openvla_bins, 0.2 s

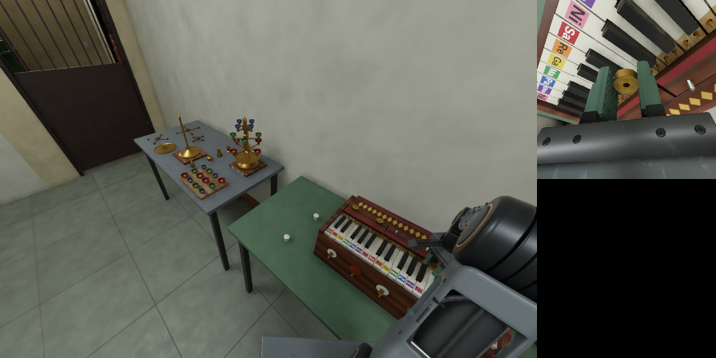R 503 262 593, 1 79 61, -6 -61 79, 25. Base. Camera 792, 0 -79 -62

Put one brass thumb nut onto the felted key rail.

122 101 161 129 109 113 0 128 128 128
